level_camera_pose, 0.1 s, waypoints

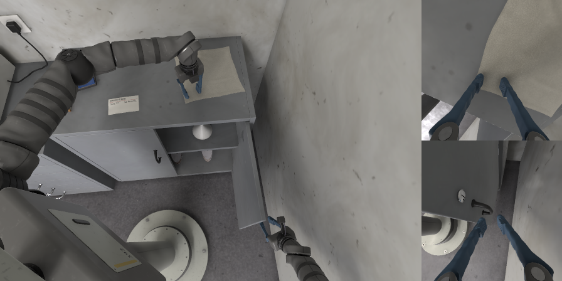R 248 1132 70, -22 84 49, 91 0 41, 27. L -82 838 574, 0 100 0, 88 0 48, 41. Camera 1707, 0 92 39, 100 0 0
R562783268478584549591500541027 L480710393500600500588500548041

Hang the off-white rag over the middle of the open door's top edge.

R562783268478584549591500542027 L480711394500600500588500547041
